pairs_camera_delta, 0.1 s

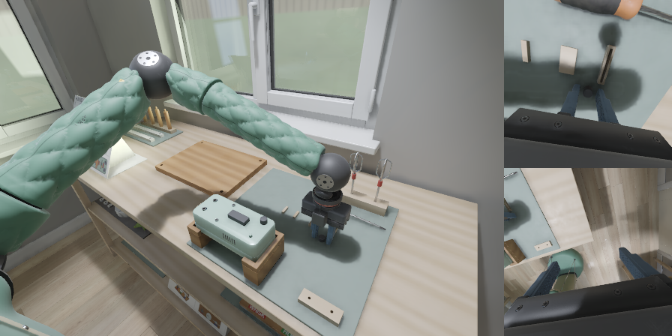R 324 111 222, 7 84 54, 74 32 -59, 110. L 191 185 666, 7 84 53, 79 28 -54, 31. Base. Camera 553, -7 -84 -54

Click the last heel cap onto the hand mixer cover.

R: position x=+0 y=+0 z=+0 rotation rx=+0.0 ry=+0.0 rz=+0.0 | L: position x=+0 y=+0 z=+1 rotation rx=+0.2 ry=+0.2 rz=-0.3 grip=-31 | base forward=+0 left=+0 turn_left=+0.0
